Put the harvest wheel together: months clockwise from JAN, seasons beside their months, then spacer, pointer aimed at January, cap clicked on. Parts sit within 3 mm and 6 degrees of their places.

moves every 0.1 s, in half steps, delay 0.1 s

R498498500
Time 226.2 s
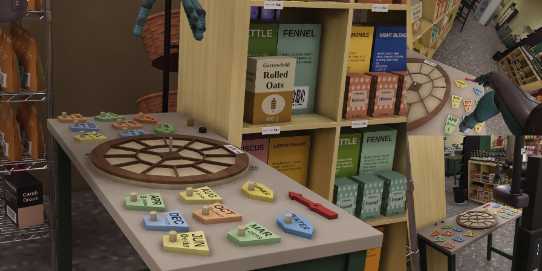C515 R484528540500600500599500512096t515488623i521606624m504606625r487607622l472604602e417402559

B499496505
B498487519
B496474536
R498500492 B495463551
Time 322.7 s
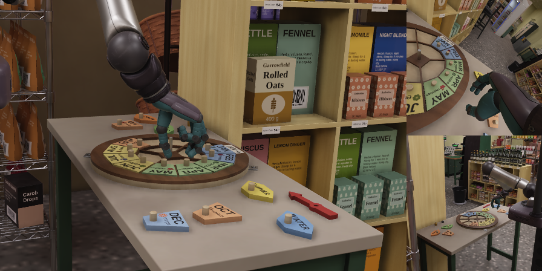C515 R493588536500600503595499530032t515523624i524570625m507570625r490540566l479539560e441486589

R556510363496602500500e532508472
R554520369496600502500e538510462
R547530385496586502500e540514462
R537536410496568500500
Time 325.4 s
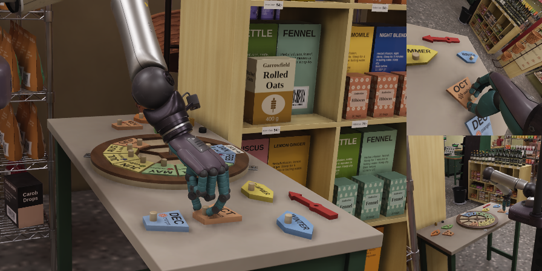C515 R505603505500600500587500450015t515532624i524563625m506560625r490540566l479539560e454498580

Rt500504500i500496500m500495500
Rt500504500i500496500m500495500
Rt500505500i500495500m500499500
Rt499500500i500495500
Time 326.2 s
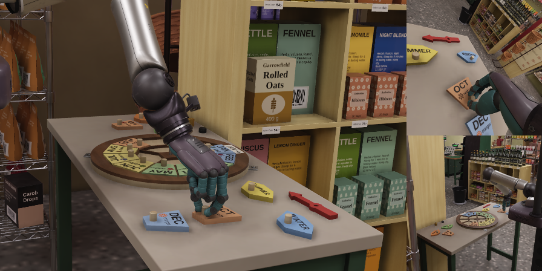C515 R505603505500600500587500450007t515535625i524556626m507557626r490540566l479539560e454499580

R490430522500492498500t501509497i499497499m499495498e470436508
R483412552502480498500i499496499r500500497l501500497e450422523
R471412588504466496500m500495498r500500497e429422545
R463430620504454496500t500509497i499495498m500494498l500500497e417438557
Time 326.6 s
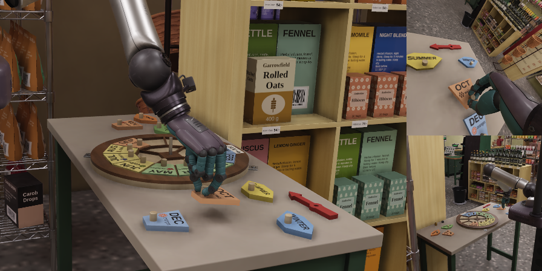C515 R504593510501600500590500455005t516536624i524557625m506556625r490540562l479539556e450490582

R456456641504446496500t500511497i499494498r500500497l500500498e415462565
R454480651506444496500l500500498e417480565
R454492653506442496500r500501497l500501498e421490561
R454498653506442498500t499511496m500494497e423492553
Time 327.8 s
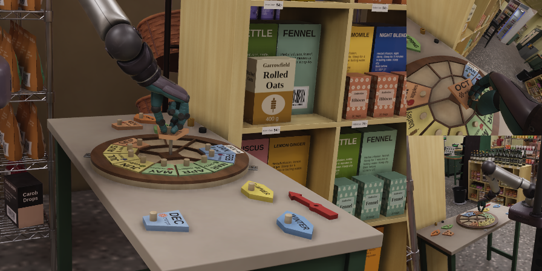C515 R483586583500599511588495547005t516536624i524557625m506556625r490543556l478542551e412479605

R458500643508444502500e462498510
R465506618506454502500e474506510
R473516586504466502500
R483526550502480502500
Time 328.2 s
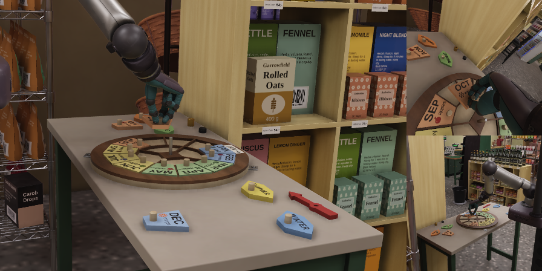C515 R476586606495599513570494571005t516536624i524557625m506556625r490543556l478542551e405478607

R492536522502490500500
R496540506
R498540500
R500530498
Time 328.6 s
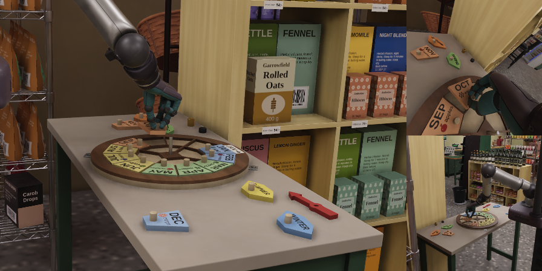C515 R475592611494599514566494575005t516536624i524557625m506556625r490543556l478542551e405482609

R500520498
R500510498
hold
hold
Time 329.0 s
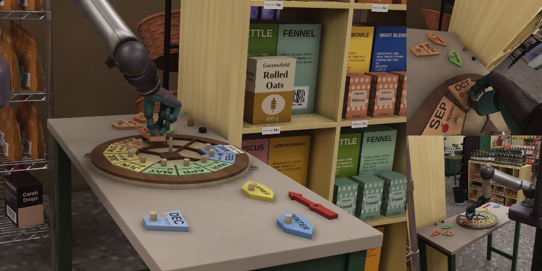C515 R475596611494599514566494575005t516536624i524557625m506556625r490543556l478542551e407486610

hold
hold
Rt498511497
hold
R500498496
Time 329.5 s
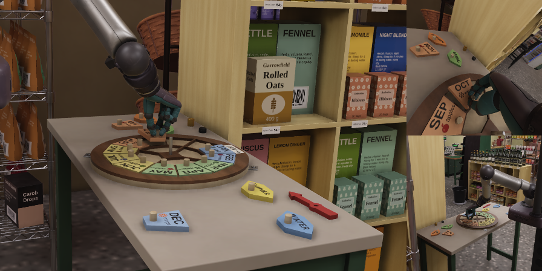C515 R475596611494599514566494575005t515536624i524556625m506556625r490543556l478542551e407486610

hold
hold
R498500496504490498500e508514504
R498502496506480498500
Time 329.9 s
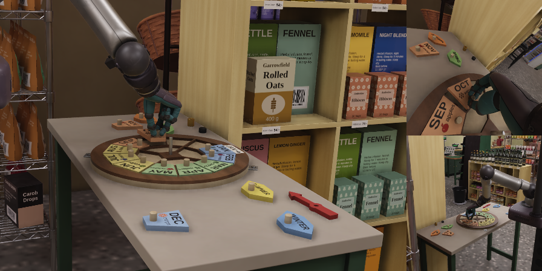C515 R475596611494599514565494575005t515536625i524556625m506556626r490543556l478542551e407486610

R498506496508478498500
R500508496508480498500
R498512496
R500512496504492500500
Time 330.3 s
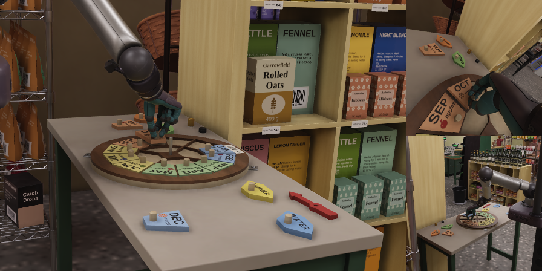C515 R475597611493598517556490582005t515536625i524556625m506556626r490543556l478542551e411489610

R500510494
R502508494500498500500
R500506496492500496500
R498506502484500492500
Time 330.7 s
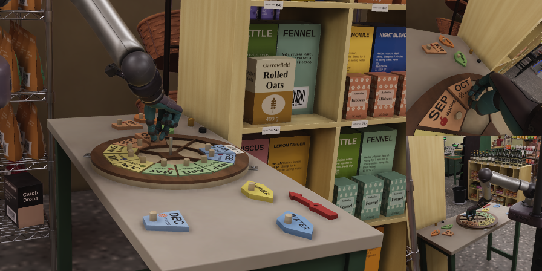C515 R475599610493598517554489583005t515536625i524556625m506556626r490543556l478542551e413491610

R496504504484500492500
R496502504486500494500
R498500500492500496500
R498500500
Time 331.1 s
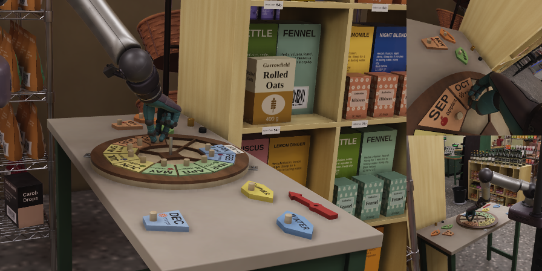C515 R475600611497600508554495584005t515536625i524556625m506556626r490543556l478542551e408491612

hold
hold
R500502498t499508497i499496498m500496498
Rt500503499i500498499m500499499
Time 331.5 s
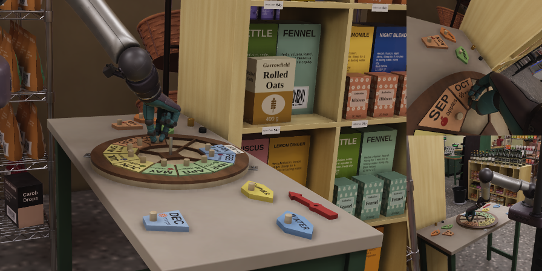C515 R474600611497600508554495584005t515536625i524556625m506556626r490543556l478542551e407491612

Rt500499500i500501500m500501500
R500498498t500497500i500503500m500503500
R498490498t500494500i500505500m500505500e492498502
R498476500500502500500t499486500i501514500m500515500r500498504l500498504e486486498
R490452512500510500500i500511500m500512500r500499504l500499503e462460494
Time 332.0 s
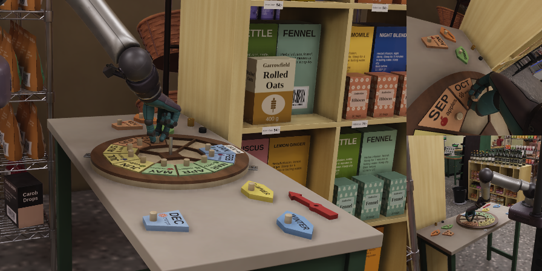C515 R475600611497600508554495584014t515532624i524561625m506560625r490543556l478542551e407490612

R480432530500522500500t500493500i499507500m500507500r500498507l501498506e432436489
R461432562498542500500t500499500i499501500l501500503e390424487
R443446593496560498500r500500504l500500503e362424482
R429468613494574500500r500500502l500500502e364430474
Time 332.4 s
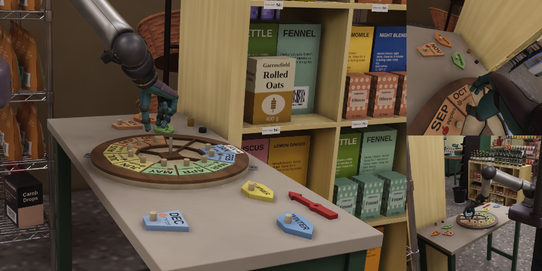C515 R472592615498600507563495578033t515523624i524570625m506570626r490541563l479540556e398483611

R424484623494580500500r500500502e404430463
R422494629494584500500
R424496631496584498500r500500502l500500501
R422502633496584498500
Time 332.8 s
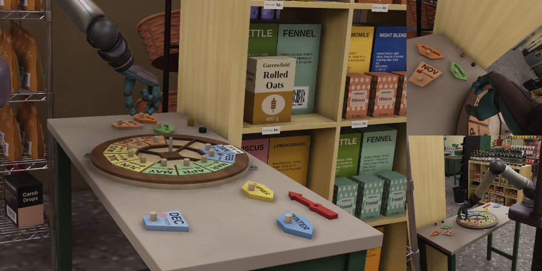C515 R461588634500600504589498545032t515524625i524570625m506570625r490541565l478540558e381471606

R422510629494584500500
R425524611494576504500
R437536587494562506500l501499501
R457540553496542504500
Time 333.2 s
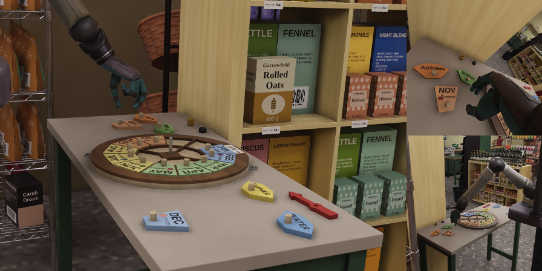C515 R449590656502600502600498500032t515524624i524570625m506570625r490541566l478540559e385472606

R476538526
R490528508
R498516502
R500508498
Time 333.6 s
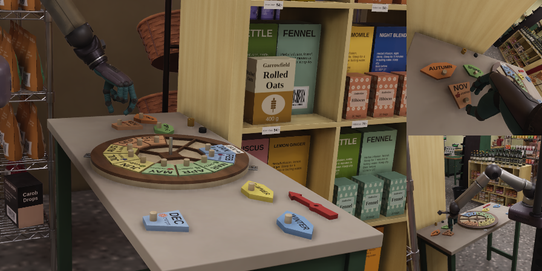C515 R444596664500600500598500482032t515524625i524570625m506570625r490541566l479539560e385481611

R500502498
hold
hold
R500512498500502500500t500505500i500495500m500495500
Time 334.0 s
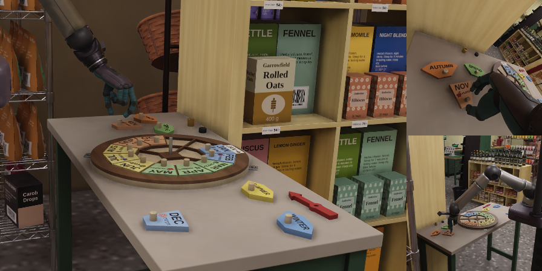C515 R444597664500600500598500482032t515524624i524570625m506570625r490541566l479539560e385482612

R500524496
R500532496t500505500i500495500m500494500
R500528498t500505500i500495500m500494500
R500520498t500504500i500495500m500494500
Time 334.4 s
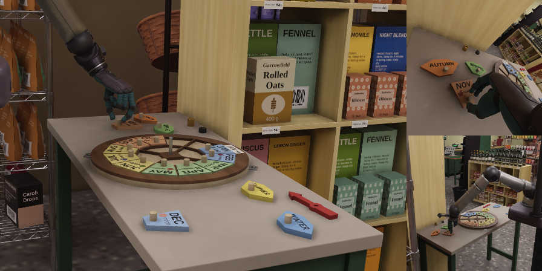C515 R444601664500600500598500481021t515529625i524565625m506564626r490541566l479539560e385485613

R500512498t500504500i500495500m500494500
R500506498t500505500i500495500m500494500
Rt500505500i500495500m500494500
Rt500505500i500495500m500499500
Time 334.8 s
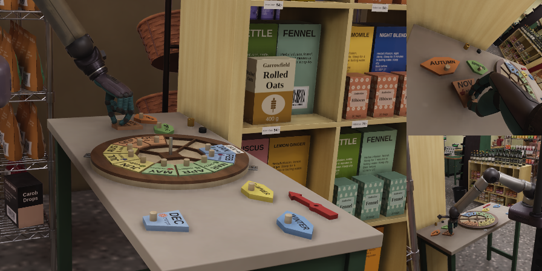C515 R444603664500600500598500481010t515534625i524559626m506557626r490541566l479539560e385487614

Rt500501500i500494500m500500499
Rt500505498i500498499m500497498r500500499
Rt501509497i499497498m500494497r500500497l500501498
R498496498t501514495i498496497m500492497l501500497
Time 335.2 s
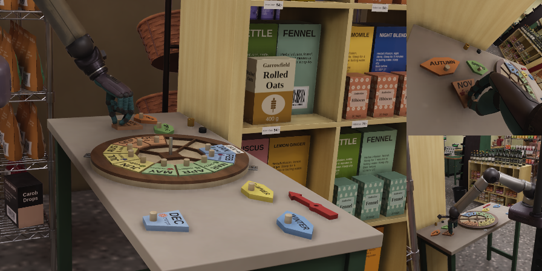C515 R444604664500600500598500481007t515535625i524556626m506556625r490541566l479539559e386487614

R498484498t501513496r500500497l501500497
R504462490502496500500t501512496i499495498r500500497l501500497
R516432476502490498500r500500497
R539418452504476496500r500500497l500500498
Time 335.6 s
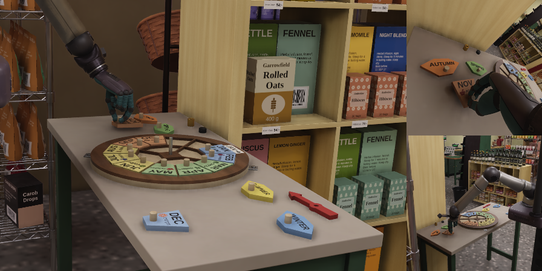C515 R444601663500600500598500482006t515536624i524557625m507556625r490541562l479539556e385485613

R567418421504462494500r500500497l500500498
R589440393506450494500
R602464375508442492500r500501497l500501498
R604486369508438494500
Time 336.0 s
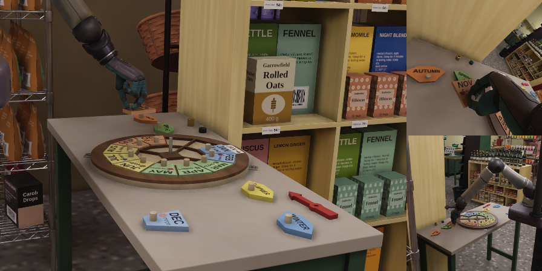C515 R456589651503600503600497503005t516536624i524557625m507556625r490540559l479539554e385472606

R600498367508438496500
R600502369510438496500r499501498l500501499e493594552
R600506371510438496500e535616558
R595512381512440496500e585610545
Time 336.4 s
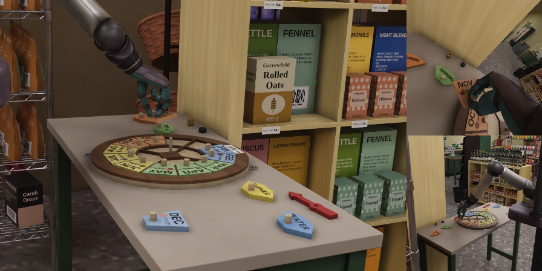C515 R473589629503600508593494537005t516536624i524557625m507556625r490542557l479541552e384476609

R583520399510450496500e610594527
R559528423508462498500e604572511
R535530456e570554505
R514528478504490500500
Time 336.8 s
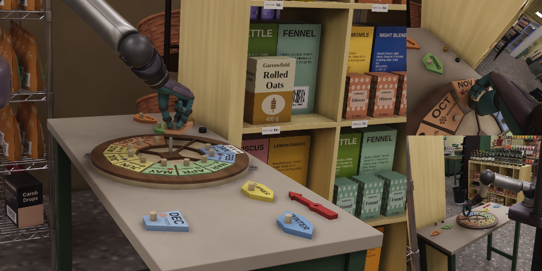C515 R487593613502599514578490561005t516536624i524557625m507556625r490542556l478541552e401494614

R504520492
hold
R500504498
hold
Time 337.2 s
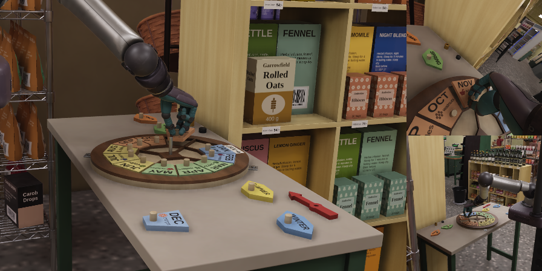C515 R487596613502599515578489562005t516536624i524557625m507556625r490542556l478541552e403496615

hold
hold
R498504500496498500500
R498510500492496498500
R498514500
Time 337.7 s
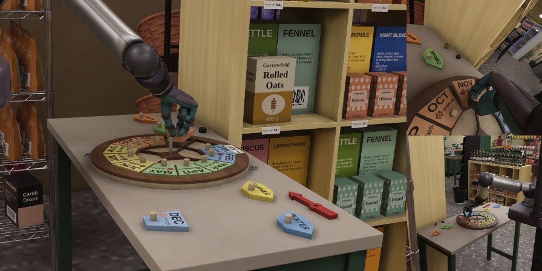C515 R487597613502599514577490562005t516536624i524557625m507556625r490542556l478541552e403497615

R500514496496496498500
R500512494
R500508494
R498508498492500502500
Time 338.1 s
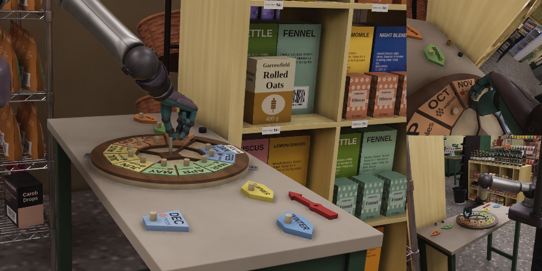C515 R487599612502599511576491564005t516536624i524557625m507556625r490542556l478541552e403499615

R498506502484500502500
R498504504482500502500
R500502504484500500500
hold
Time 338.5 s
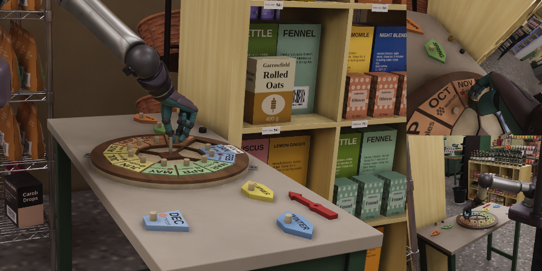C515 R487600613501600504576497565005t516536624i524557625m507556626r490542556l478541552e402498615

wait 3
R500500498t501508498i499496499m499495498r500501500l500501499
Rt500503499i500499499m500498499l500501500
Rt500499500i500501500m500501500r500499500l500500501
R498498498t500497500i500503500m500504500r500499500l500499501
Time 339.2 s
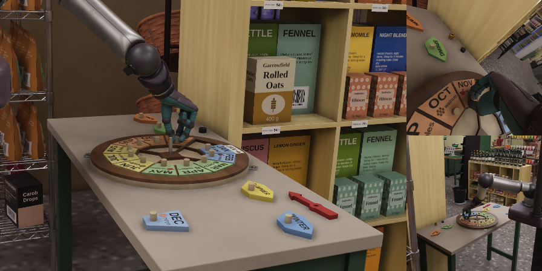C515 R487600613501600501576499565007t516535624i524557625m507556626r490542556l478542551e401498616

R498488498t500495500i500505500m500505500e494498500
R498476494500502500500t500487500i500513500m500515500r500499502l500500502e490486498
R498452480500510500500t500489500i500510500m500512500r500499506l501498505e486464492
R497432458500522500500t500494500m500508500r500499505l501499504e482440484
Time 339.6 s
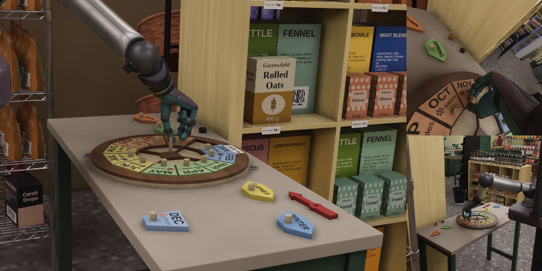C515 R487598613501600501577499564024t516527624i524566625m507566626r490541558l478541553e400497616

R497434420500542500500e480436482
R495446384500562500500r500500502l500500502e482442482
R494468356500578502500r500500502e492456484
R492484342500586502500m499499500r500500502
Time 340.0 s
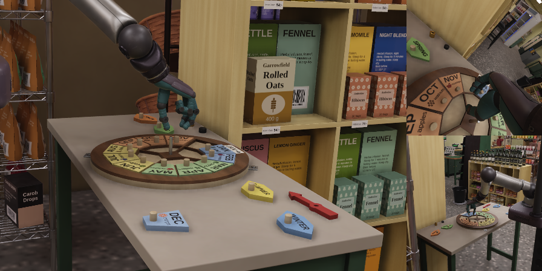C515 R487589600501600500590499544032t516524624i524570625m507571626r490540562l478540557e397488613

R492494336500588500500t499500500r500500502l501500502
R492498334500590500500r500500502e536466478
R492498332500590500500r500500502e552460467
R492498332500592500500e569450455
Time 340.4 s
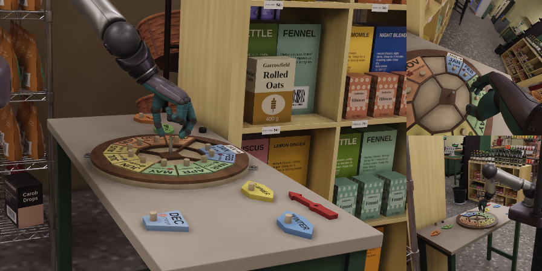C515 R486587570501600501599499489031t515524624i524570625m506570626r490540565l479539559e402480609

R492500332498590502500e587440435
R492500334498590502500e603430413
R492500334498590500500
R492498334500590500500
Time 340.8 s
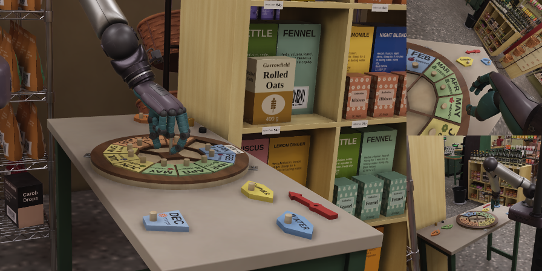C515 R484588546500600500584500446031t515524624i524570625m506570626r490540566l479540559e413473601

R492500334500590500500
R492502334500590500500
R492510334500590502500
R490518340500588502500
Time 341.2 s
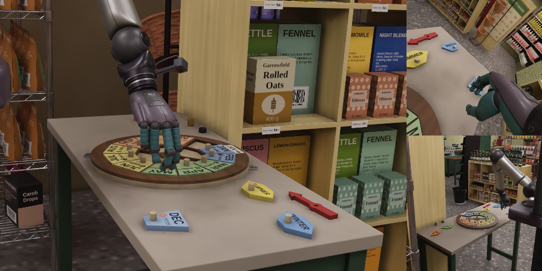C515 R484588519501600500547500412031t515524624i524570625m506570626r490540566l479540559e432463579

R492530362500576502500
R493538390500560500500
R493540430500538500500
R496536462
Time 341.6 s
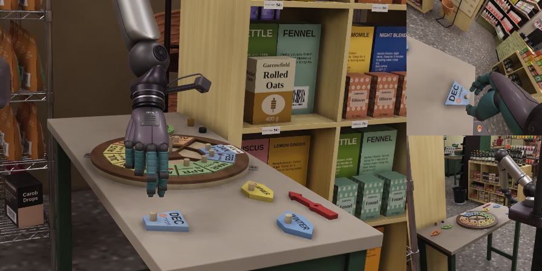C515 R483593498500600500508500400031t515524624i524570625m506570626r490540566l479540559e446464559

R498526486
R498516496
hold
hold
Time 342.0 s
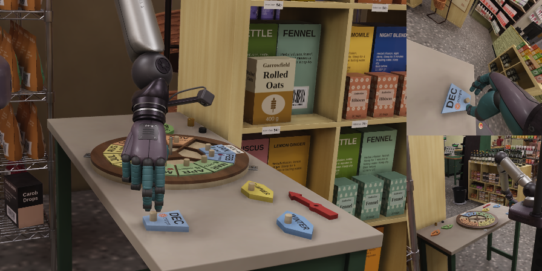C515 R482597495500600500502500400031t515524624i524570625m506570626r490540566l479540559e451469556

hold
hold
hold
R498500500
hold
R498500502
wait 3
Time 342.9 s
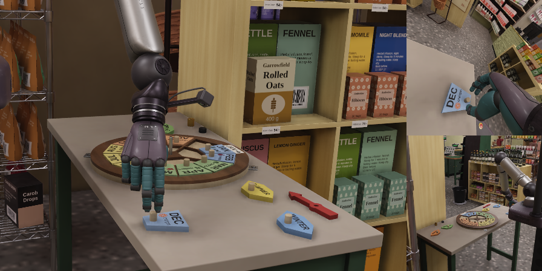C515 R482597495500600500502500400031t515524624i524570625m506570626r490540566l479540559e451469557

R498512500t500505500i499496500m500495500
R498526500
R500532500t500505500i500496500m500494500
R500530500t500504500i500496500m500494500
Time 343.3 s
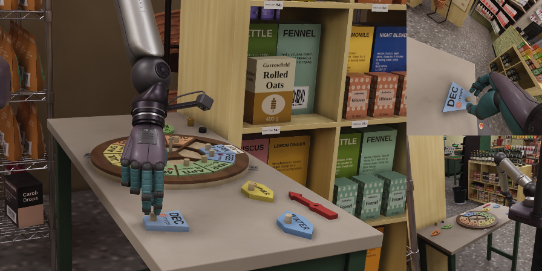C515 R482600495500600500502500400023t515528624i523566625m506565626r490540566l479540559e452471558

R500520500t500504500i500496500m500494500
R498514498t500504500i500496500m500494500
Rt500504500i500496500m500494500
Rt500504500i500496500m500494500
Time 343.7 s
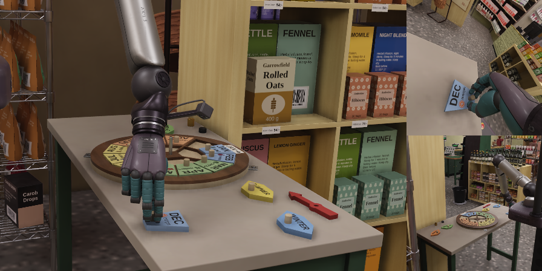C515 R482603495500600500502500400013t515532624i524562625m506558626r490540566l479540559e454475559

Rt500504500i500495500m500494500
Rt500501500i500495500m500500499
Rt500500499i500495500
Rt500502499i500498500m500498499
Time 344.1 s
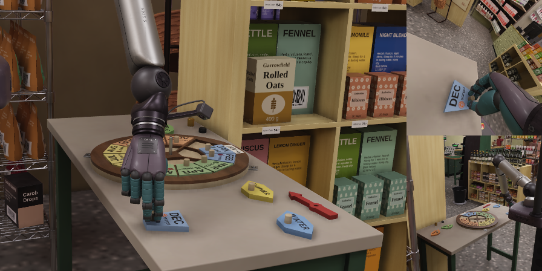C515 R482603495500600500502500400008t515534625i524557626m506555626r490540566l479540559e454475559

R498496500t501506499i499498499m500495499
R498486500t501511497i499497498m500493498r500500497l500500498
R500464510t501512497i499496498e480462486
R502434528500496498500t500510497m500496498r500500497l501500497
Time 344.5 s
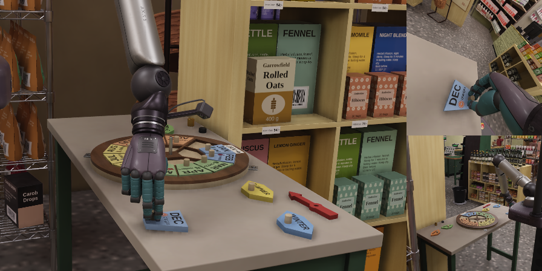C515 R482603495500600500502500400006t515535624i524556625m506554626r490540564l479540558e454475559

R509420562500490498500r500500497
R513422604502482496500m500495498l501501498
R518440640502476496500r500500497l500500498
R522464662502472494500t500511497i499495498m500494497r500500497l500500498
